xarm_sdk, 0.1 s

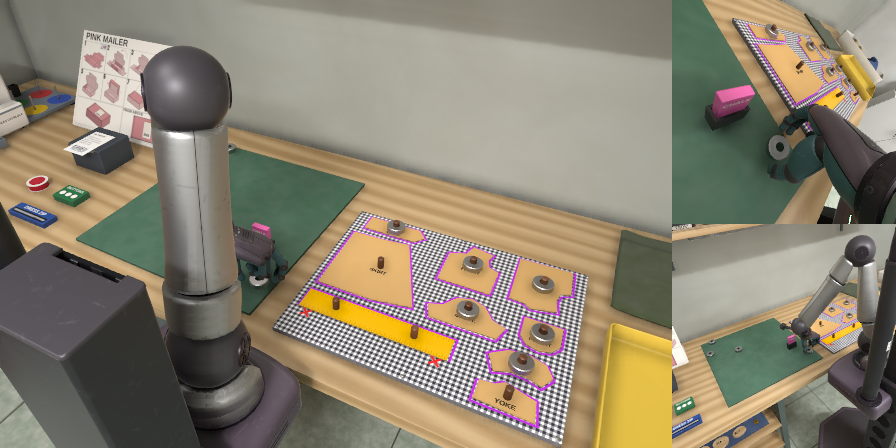R 334 116 30, 0 0 -100, 48 -88 0, 57, tips 15 11 124, 24 83 125, 6 82 125, -10 40 66, -21 39 60. Base. Camera -260 -371 746, 70 36 -61, 45 -89 -1
arm.set_servo_cartesian([334.0, 116.5, 30.0, -179.8, -0.1, 28.4])
arm.set_gripper_position(503)
arm.move_thumb(15.4, 10.9, 124.3)
arm.move_index(23.5, 83.0, 125.4)
arm.move_middle(6.4, 82.3, 125.4)
arm.move_ring(-9.8, 40.3, 65.8)
arm.move_little(-21.0, 38.8, 59.5)
base.move(0.0, 0.0, 0.0)

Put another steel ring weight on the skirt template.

arm.set_servo_cartesian([333.6, 116.4, 21.5, -179.8, -0.1, 28.4])
arm.set_gripper_position(300)
arm.move_thumb(15.4, 22.9, 124.3)
arm.move_index(23.5, 71.0, 125.4)
arm.move_middle(6.4, 70.3, 125.4)
arm.move_ring(-9.8, 40.4, 65.5)
arm.move_little(-20.8, 39.1, 59.6)
base.move(-0.1, 0.2, 0.0)
